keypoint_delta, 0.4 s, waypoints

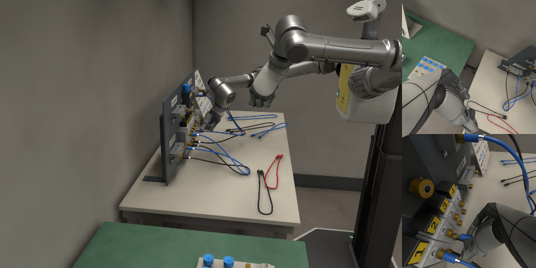R 0 625 1589, -56 78 -28, 15 42 89, 1, tips 18 39 122, 19 62 123, 7 49 67, -11 47 60. L 193 296 1033, 24 66 71, 67 -64 38, 12, tips 16 -30 122, 18 -71 123, 6 -47 80, -11 -43 71. Base. Camera 759, 0 37 93, 100 0 0

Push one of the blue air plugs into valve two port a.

R490500503500503503499499495t501511496i502489494m500500500r500500499 L500500500503497502497503498t500500500i500500500m500500500r500500500 B500500500
